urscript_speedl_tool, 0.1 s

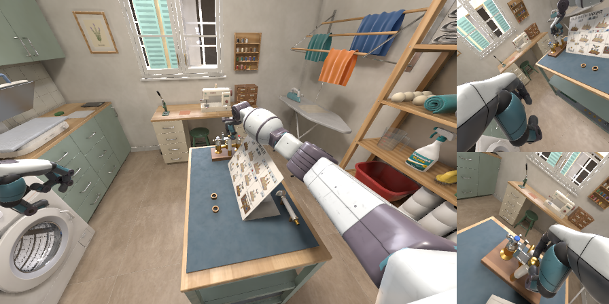R 13 519 875, 0 100 -1, -31 1 95, 8, tips 24 37 133, 27 77 134, 9 54 88. L -496 363 273, 0 100 -1, -12 -1 -99, 17, tips 24 -32 133, 25 -85 135, 8 -54 93. Base. Camera 707, 0 59 81, 100 0 0

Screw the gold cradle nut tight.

speedl(in_tool([-0.005, -0.006, 0.002, 0.01, -0.01, 1.57]), a=5) # right
rq_move(255) # right
set_thumb([-0.005, -0.059, 0.022]) # right
set_index([-0.005, 0.045, 0.012]) # right
set_middle([0.000, -0.001, 0.018]) # right
speedl(in_tool([0.000, 0.000, 0.000, 0.00, 0.00, 0.00]), a=5) # left
rq_move(218) # left
set_thumb([0.000, 0.000, 0.000]) # left
set_index([0.000, 0.000, 0.000]) # left
set_middle([0.000, 0.000, 0.000]) # left
set_base([0.000, 0.000, 0.00])
